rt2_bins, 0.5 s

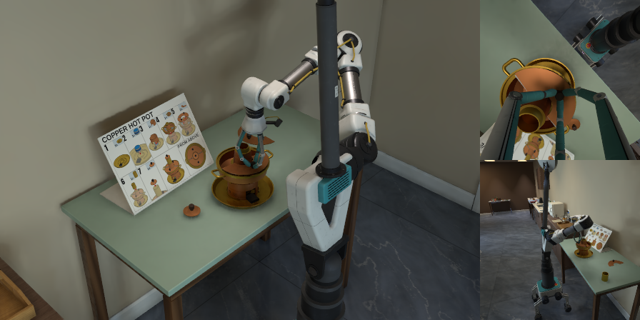R 395 -88 168, 2 0 -100, -24 97 0, 13, tips 0 -14 199, 11 6 199, -11 7 199. Base. Camera -800 1259 1449, 56 -60 -58, -73 -68 0

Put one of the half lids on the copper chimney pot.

0 128 128 123 128 128 128 228 128 108 135 150 143 139 105 143 139 128 128 128
